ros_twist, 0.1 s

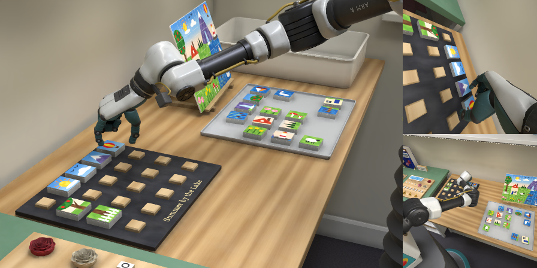R 355 -714 70, -11 -23 -97, 90 -44 0, 36, tips 15 12 124, 15 82 125, 6 44 74, -10 40 66, -22 39 60. Base. Camera 1042 399 686, -59 -69 -42, -77 63 3

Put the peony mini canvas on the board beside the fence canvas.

twist: {linear: {x: -0.006, y: 0.010, z: -0.002}, angular: {x: -0.06, y: 0.05, z: 0.23}}
gripper: {position: 0.036}
thumb: {thumb_x: 0.000, thumb_y: 0.000, thumb_z: 0.000}
index: {index_x: 0.000, index_y: 0.000, index_z: 0.000}
middle: {middle_x: 0.000, middle_y: 0.000, middle_z: 0.000}
ring: {ring_x: 0.000, ring_y: 0.000, ring_z: 0.000}
little: {little_x: 0.000, little_y: 0.000, little_z: 0.000}
cmd_vel: {linear: {x: 0.000, y: 0.000}, angular: {z: 0.00}}
